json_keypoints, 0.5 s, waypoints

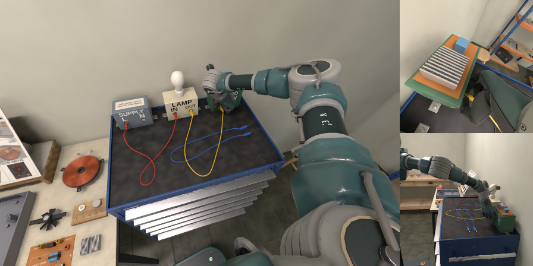R 630 -376 995, 28 14 -95, -18 -96 -19, 1, tips 17 35 106, 20 56 108, 6 45 63, -10 43 55, -22 42 51. Base. Head -25 52. Camera 122 -36 1567, 56 -26 -79, -42 -91 0
{"arm": {"points": [596.6, -392.6, 1109.1, 632.1, -366.2, 997.0, 628.3, -386.2, 993.0], "thumb": [16.6, 34.6, 106.1], "index": [20.3, 56.0, 108.2], "middle": [6.2, 44.9, 62.7], "ring": [-9.9, 43.4, 55.5], "little": [-22.1, 42.0, 50.7]}, "base": [0.0, 0.0, 0.000], "head": [-0.429, 0.901]}

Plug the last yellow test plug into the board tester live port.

{"arm": {"points": [603.7, -389.5, 1111.5, 639.3, -363.1, 999.5, 635.5, -383.1, 995.5], "thumb": [21.6, 59.7, 89.1], "index": [24.1, 33.0, 90.3], "middle": [6.2, 44.8, 64.0], "ring": [-10.0, 43.2, 55.6], "little": [-21.7, 42.0, 50.7]}}
